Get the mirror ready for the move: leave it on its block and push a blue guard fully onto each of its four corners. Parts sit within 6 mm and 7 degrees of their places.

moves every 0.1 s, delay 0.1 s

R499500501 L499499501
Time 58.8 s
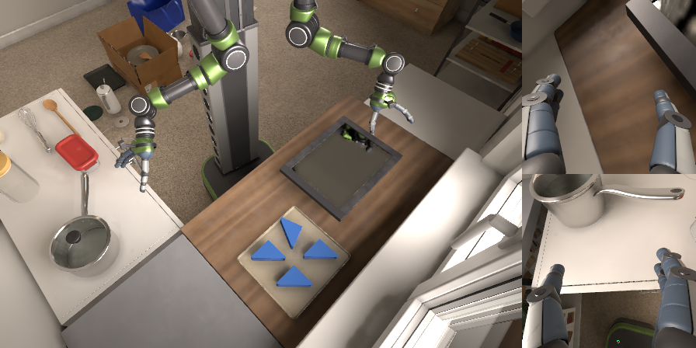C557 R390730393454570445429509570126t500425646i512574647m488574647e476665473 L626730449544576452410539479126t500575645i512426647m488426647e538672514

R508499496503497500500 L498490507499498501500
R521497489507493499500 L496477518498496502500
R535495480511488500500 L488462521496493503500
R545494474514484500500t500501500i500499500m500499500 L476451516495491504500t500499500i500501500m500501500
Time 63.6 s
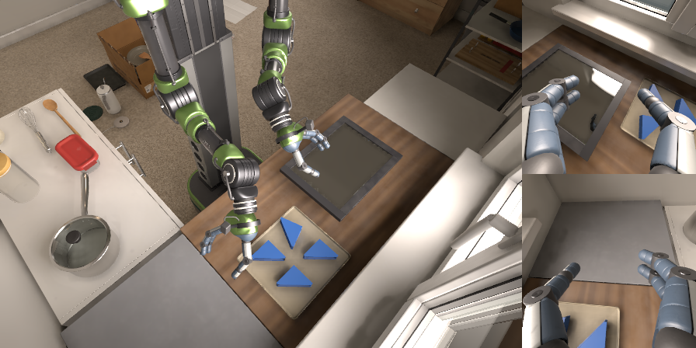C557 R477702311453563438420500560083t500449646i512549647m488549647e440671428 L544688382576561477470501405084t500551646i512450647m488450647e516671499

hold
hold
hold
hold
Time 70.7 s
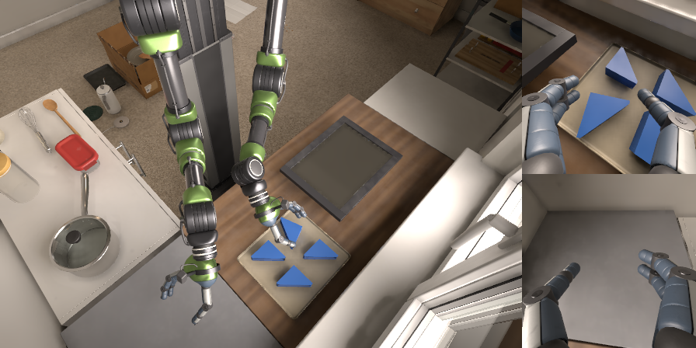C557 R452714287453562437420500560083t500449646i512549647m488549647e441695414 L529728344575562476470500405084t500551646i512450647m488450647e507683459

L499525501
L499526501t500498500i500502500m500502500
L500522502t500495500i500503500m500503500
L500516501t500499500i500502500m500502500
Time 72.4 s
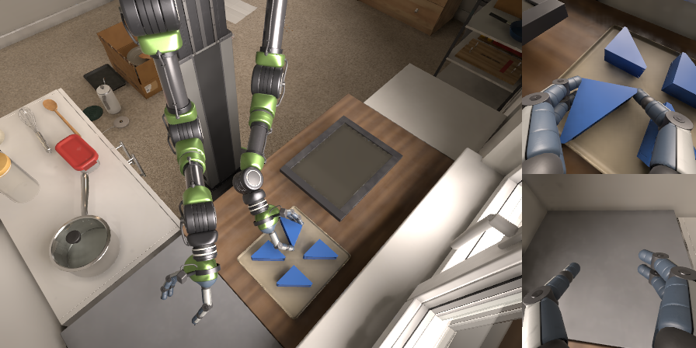C557 R452714286453562437420500560083t500449646i512549647m488549647e441695414 L528739344575562476470500405071t500543645i512456646m488454646e507680456

L500472502t500487499m500514499
L500478501i500513499
hold
hold
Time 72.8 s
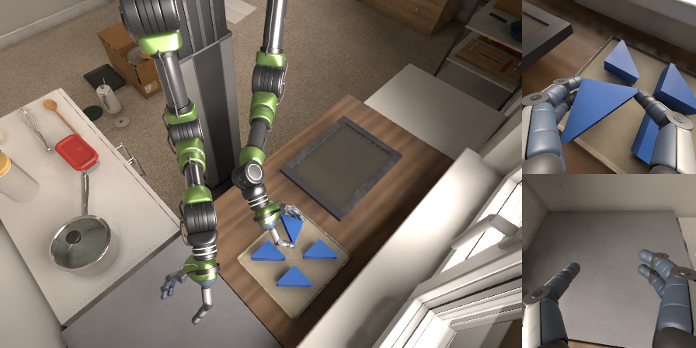C557 R452714287453562437420500560083t500449646i512549647m488549647e441695414 L528731344575562476470500405071t500544645i512456647m488454646e507682458

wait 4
L500499502
L500498502
hold
hold
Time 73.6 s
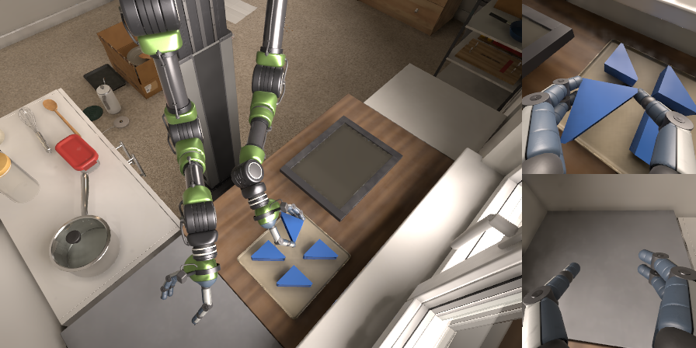C557 R452714286453562437420500560083t500449646i512549647m488549647e441695414 L528730344575562476470500405071t500544645i512456646m488454646e507682458

hold
R510501505497495498500 L504490504494501500500
R521503509494489497500 L508480507487502500500
R532506514491484494500 L516469512481503500500
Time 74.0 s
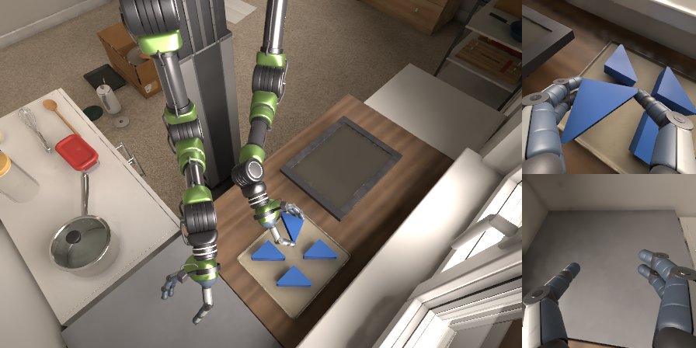C557 R453715287455562436419501559083t500449646i512549647m488549647e441695415 L529729344575561475469498405071t500544645i512456646m488454646e507682459

R539506516488481493500 L524463517477504499500
R543507518485481491500 L535461523476504497500
R546508518483483490500 L545462527476504496500
R547509518483486488500 L553466531478504494500
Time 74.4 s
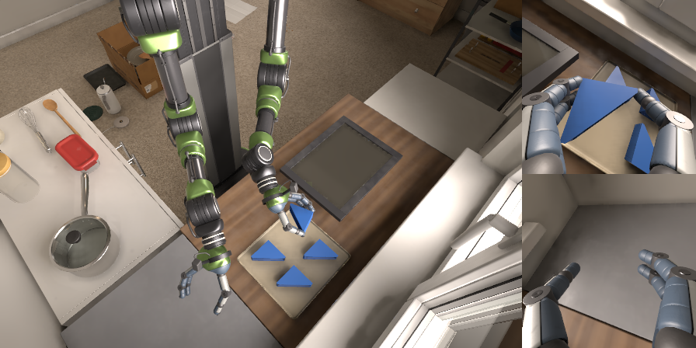C557 R465717291473556421410514541083t500449646i512549647m488549647e439697423 L536718348574553459466477409071t500544645i512456646m488454646e511689471

R547509518483489487500 L558471533480504492500
R545509517485494488500 L561478535483504491500
R542508516486497489500 L563483536486504490500
R540508515489501491500 L564487537490505490500
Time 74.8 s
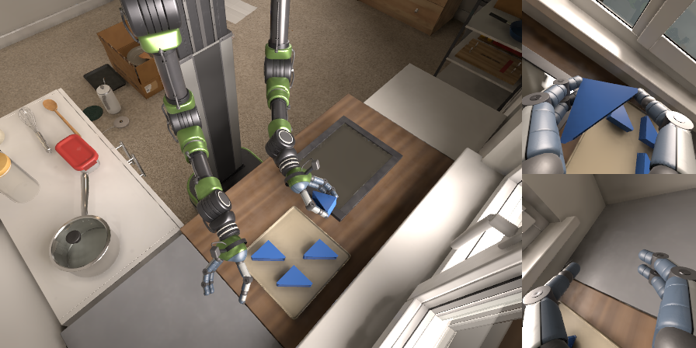C557 R480720296489543411409531527083t500449646i512549647m488549647e437697430 L554709358575537446460461417071t500544645i512456646m488454646e516695487

R539507515491503492500 L565490537493505490500
R538507514494506494500 L565493537496504490500
R539506514496507495500 L565495537498504490500
R541506514499509497500 L565498537501504491500
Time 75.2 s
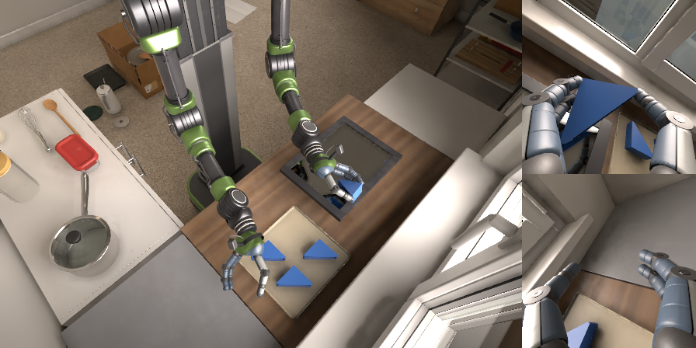C557 R492722300489535407413542526083t500449646i512549647m488549647e438697430 L574706368576525440451460423071t500544645i512456646m488454646e518697499

R543507514502511498500 L565501538504504492500
R548508515507514501500 L564504538507504493500
R552509516512515504500 L564506538509503494500
R553509517517515507500 L564508538511503496500
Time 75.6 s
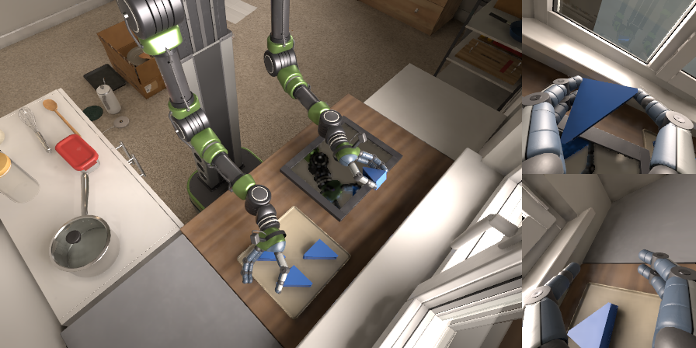C557 R505724304479537410418543537083t500449646i512549647m488549647e443697424 L593706380575520437444467424071t500544645i512456646m488454646e519697503

R552509517520513509500 L564510538513503497500
R549508516522510511500 L563513538515503499500
R546507515522507512500 L562516538516502500500
R540505514521504512500 L560518538517502502500i500512499m500512499
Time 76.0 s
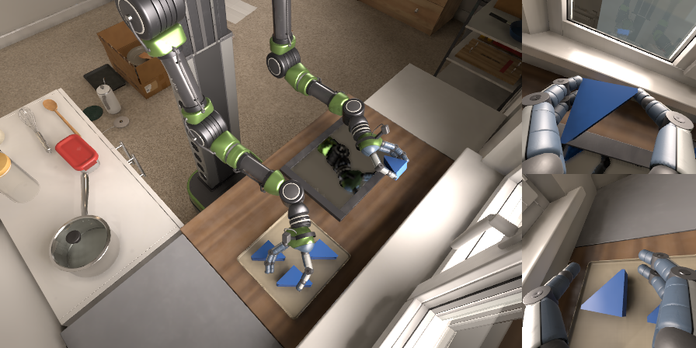C557 R519727308464549420421529553083t500449646i512549647m488549647e458693415 L611709389573525437441478422071t500544645i512456646m488454646e522697502

R534504511519503511500 L558522539519501504500
R526503509516502509500 L555526539520501507500
R519502506512501507500 L550531538521501509500
R511501504508500504500 L539534534519501510500
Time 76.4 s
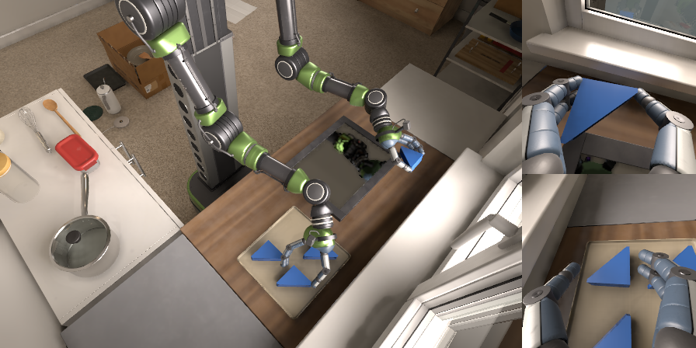C557 R531729312453559434421505561083t500449646i512549647m488549647e471688409 L631717403570541442440492421071t500544645i512456646m488454646e530696499

L526534528517502510500
L513529520513502509500
L504522513510502507500
L499514507
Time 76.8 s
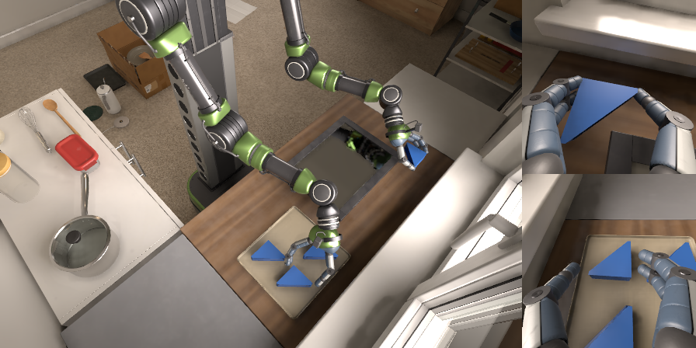C557 R533729313452561437421500561083t500449646i512549647m488549647e474685407 L639728411564558449438499421071t500544645i512456646m488454646e538694496

hold
hold
Lt500487499
R499499501
hold
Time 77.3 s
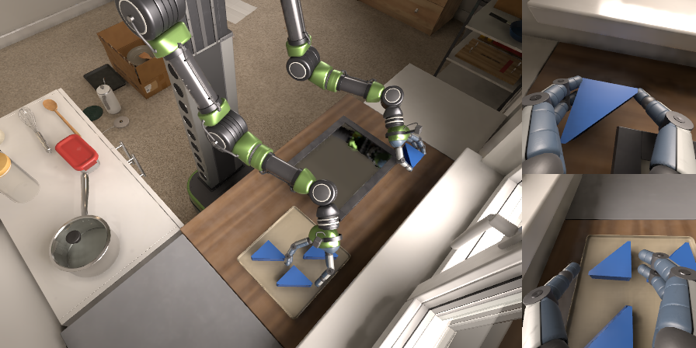C557 R533729313452562438421500561083t500449646i512549647m488549647e474685407 L639731412562561451438500422071t500544645i512456646m488455646e540693496

hold
hold
R498499500 L498499500
L498499499
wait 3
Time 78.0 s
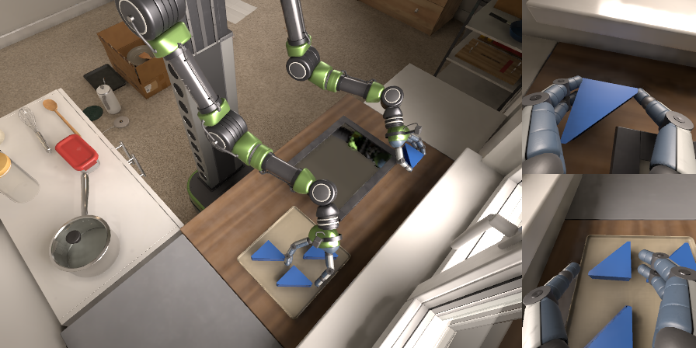C557 R533729313452562438421500561083t500449646i512549647m488549647e474685407 L639731412562561451438500422071t500544645i512456646m488455646e540693496

R499508499
R498517499
R498525499
R498527499t500502500i500499500m500499500
R499523500t500504500i500496500m500496500
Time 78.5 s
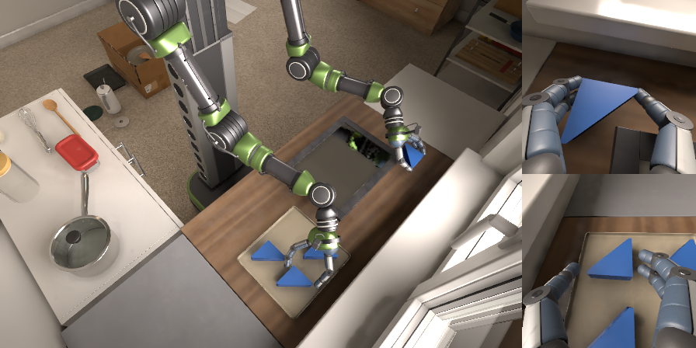C557 R533733313452562438421500561083t500449646i512549647m488549647e475685406 L639731412562561451438500422071t500544645i512456646m488455646e540693495

R499516500t500502500i500499500m500499500
R499509501t500506500i500495500m500495500
Rt500499500i500501500m500501500
hold
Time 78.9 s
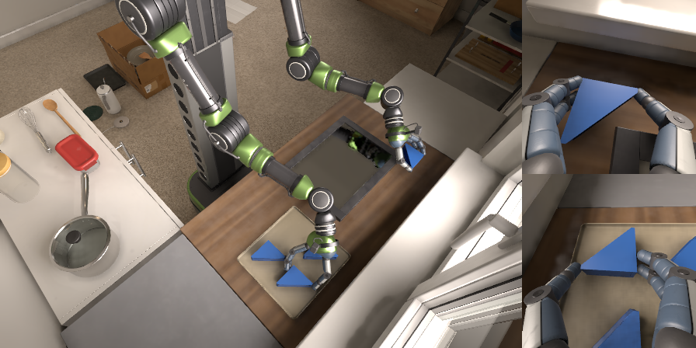C557 R533739312452562438421500561078t500452646i512547647m488547647e476684405 L639731412562561451438500422071t500544645i512456646m488455646e540693495

Rt500499500i500501500m500496500
R499500500t500506500i500495500
Rt500518498i500487499m500487499
Rt500499500i500495500m500500499
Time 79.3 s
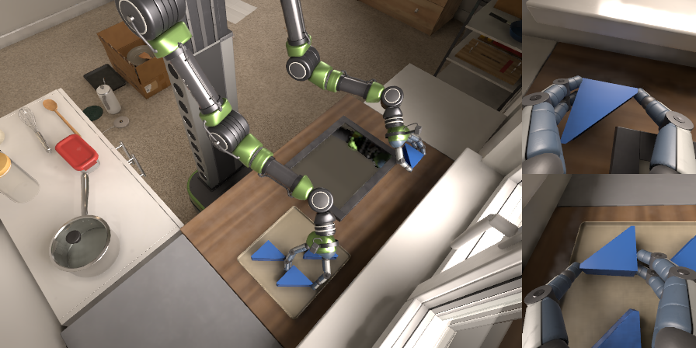C557 R533740312452562437421500561074t500454646i512546647m488544647e476684405 L639731412562561451438500422071t500544645i512456646m488455646e540693495

Rt500505500i500495500m500494500
Rt500516498i500487499m500486499
Rt500528495i500480498m500479498
Ri500479497m500479497
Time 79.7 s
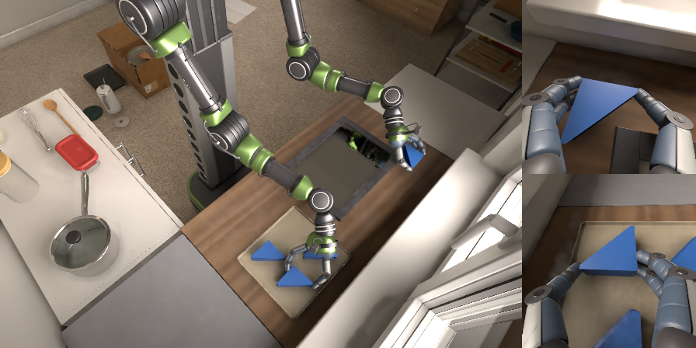C557 R533740312452562438421500561071t500455646i512545647m488543647e476684405 L639731412562561451438500422071t500544645i512456646m488455646e540693495

hold
R499496501t500521497i500482498m500481498
R499491501t500518497i500484498m500484498
R499484501t500516498i500485499m500485499
R499478500t500515499i500486499
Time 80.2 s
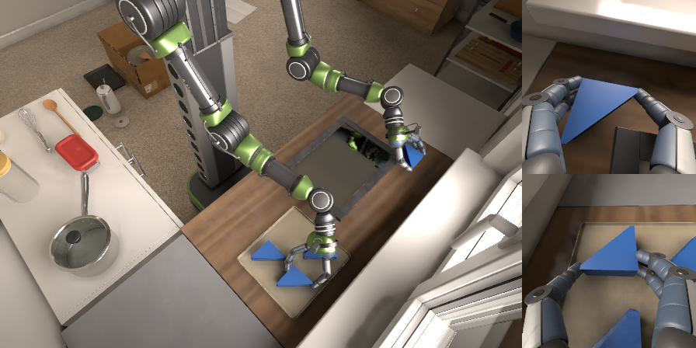C557 R533739312452562438421500561071t500456645i512545647m488543647e476684405 L639731412562561451438500422071t500544645i512456646m488455646e540693495

R499474500t500515499i500487499m500486499
R499473500t500514499m500487499
R499479501t500515499i500488499
hold
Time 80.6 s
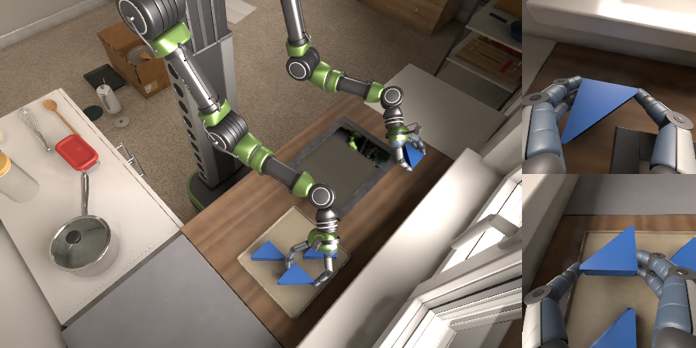C557 R533732312452562438421500561071t500455645i512545647m488543647e475685406 L639731412562561451438500422071t500544645i512456646m488455646e540693495

hold
hold
hold
R495499511495497497500
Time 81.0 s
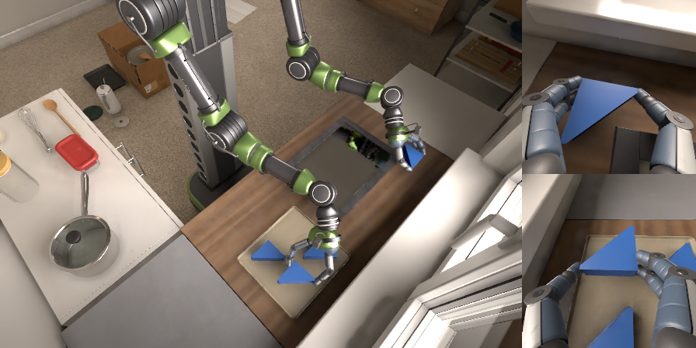C557 R533729312452562438421500561071t500455645i512545647m488543647e474685407 L639731412562561451438500422071t500544645i512456646m488455646e540693495

R492499522491493494500
R487499535487488491500
R484497543485485490500 L498498501
R481496547485483490500
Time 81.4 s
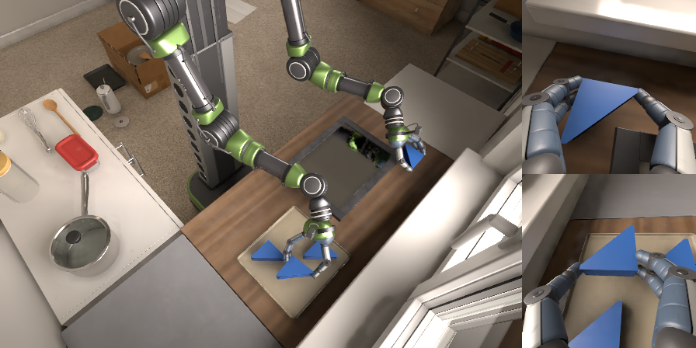C557 R531729319461559429417510554071t500455645i512545647m488543647e467690412 L639731412562561451438500422071t500544645i512456646m488455646e540693496

R481495549485481491500
R480495549486479493500
R481495549487478494500
R480495549488477496500
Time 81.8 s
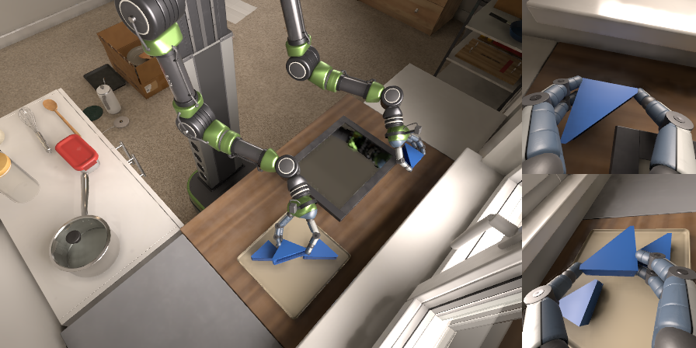C557 R526728333482549415409525534071t500455645i512545647m488543647e447696426 L639731412562561451438500422071t500544645i512456646m488455646e540693495

R480494549490476497500
R479494549491476498500
R479494550493475499500
R479494551494475501500
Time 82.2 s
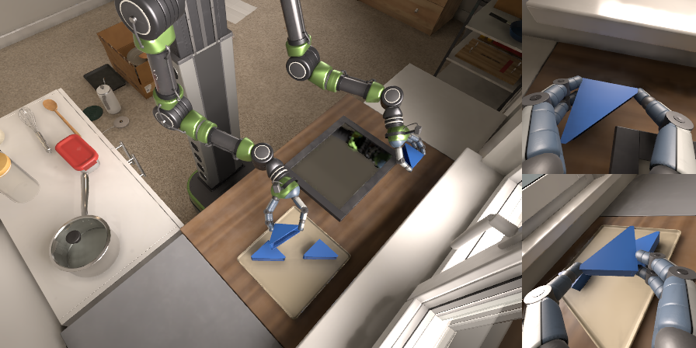C557 R521726348506540409405531507071t500455645i512545647m488543647e427697437 L639731412562561451438500422071t500544645i512456646m488455646e540693495

R479493551495474502500
R479493551497474504500
R479493552498475506500
R480494553500475508500
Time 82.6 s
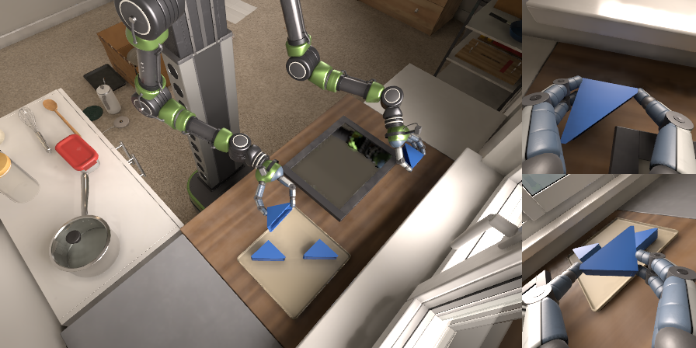C557 R515724363530536412406529480071t500455645i512545647m488543647e408692446 L639731412562561451438500422071t500544645i512456646m488455646e540693495

R480494553500476509500
R481495553501476511500
R482496552502477512500
R483498552503478513500
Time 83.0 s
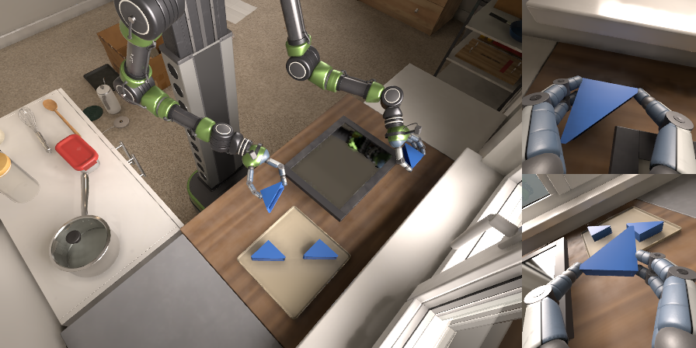C557 R510723380548540422412520456071t500455645i512545647m488543647e395684455 L639731412562561451438500422071t500544645i512456646m488455646e540693495

R485501551503478514500
R487505549503479515500
R490508546503479515500
R494512540502481514500
